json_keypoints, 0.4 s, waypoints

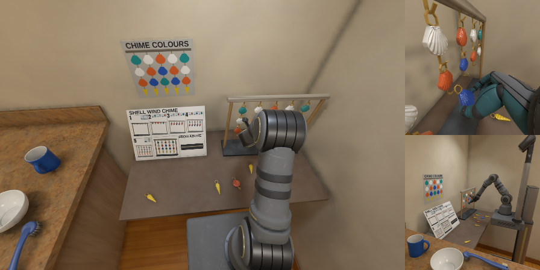R 546 -196 202, 70 -4 -71, -6 -100 0, 23, tips 14 15 104, 13 64 106, 6 37 57. Base. Head -7 49. Camera 17 149 820, 66 -8 -75, -12 -99 0
{"arm": {"points": [461.8, -191.7, 287.4, 547.1, -175.0, 202.0, 544.8, -217.6, 202.0], "thumb": [14.3, 15.2, 104.5], "index": [12.9, 63.7, 105.5], "middle": [5.5, 37.1, 57.2]}, "base": [0.0, 0.0, 0.000], "head": [-0.118, 0.848]}

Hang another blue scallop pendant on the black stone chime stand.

{"arm": {"points": [472.6, -191.3, 276.2, 558.3, -182.1, 191.5, 556.8, -210.0, 191.5], "thumb": [13.3, 19.2, 103.5], "index": [13.1, 59.3, 104.4], "middle": [5.5, 37.1, 57.1]}, "base": [0.0, 0.2, 0.000]}
